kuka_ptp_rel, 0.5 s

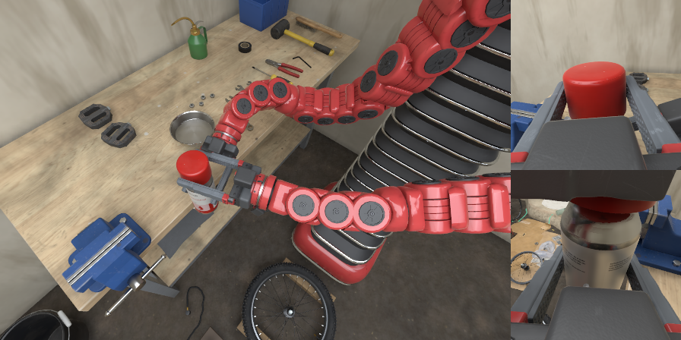R joints 50 5 10 24 80 -25 -58, 590 -418 134, 91 25 -34, 27 -96 0, 65. L joints 6 17 -28 3 86 -8 -120, 583 -427 234, 34 -94 0, -94 -34 1, 63. Torso joints 788. Camera 713 -176 654, -43 -30 -85, -62 78 4

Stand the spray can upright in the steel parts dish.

R: GRIP(55.4)
L: PTP_REL {A1 -2.21, A2 -0.54, A3 1.65, A4 0.54, A5 -0.08, A6 -0.60, A7 -0.13}
L: GRIP(50.4)
